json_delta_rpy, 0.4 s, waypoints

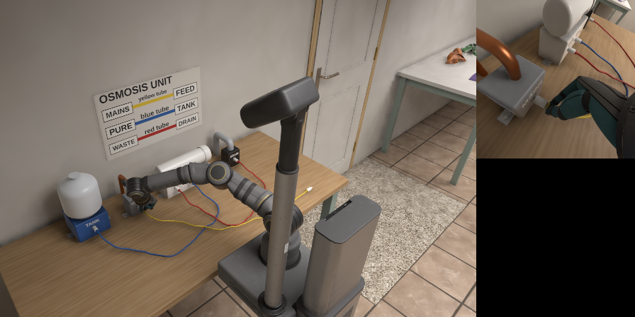R 596 233 47, 37 28 -89, 1 -95 -30, 0, tips 12 32 105, 14 45 106, 6 37 56. Base. Camera -494 698 1074, 62 -55 -56, -66 -75 2

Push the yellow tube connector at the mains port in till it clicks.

{"arm": {"position": {"x": 10.3, "y": -0.5, "z": 0.2}, "rotation": {"roll": 0.2, "pitch": -0.5, "yaw": -0.5}, "thumb": {"thumb_x": 4.0, "thumb_y": 31.0, "thumb_z": -16.0}, "index": {"index_x": 7.0, "index_y": -31.0, "index_z": -18.0}, "middle": {"middle_x": 0.0, "middle_y": 0.0, "middle_z": -2.0}}, "base": {"forward": -0.2, "left": 0.8, "turn_left": 0.0}}
